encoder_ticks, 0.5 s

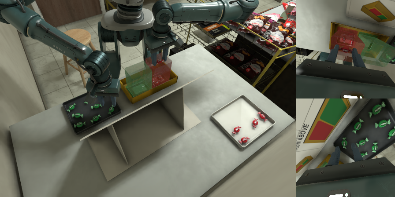R joints 89 26 -113 88 89 -67 73, 481 -110 62, 1 0 -100, -17 -99 0, 36. L joints 71 39 -85 127 -105 94 112, 327 113 129, 0 1 -100, 42 -91 -1, 42. Torso joints 429. Base. Camera 903 -4 652, -59 7 -81, 11 99 1
3056,2339,768,3055,3057,1287,2879,36,2859,2494,1086,3492,848,3119,3317,42,429,0,0,2048

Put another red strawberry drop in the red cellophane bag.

3056,2339,768,3055,3057,1287,2879,36,2773,2489,1023,3434,727,3040,3285,57,429,0,0,2048
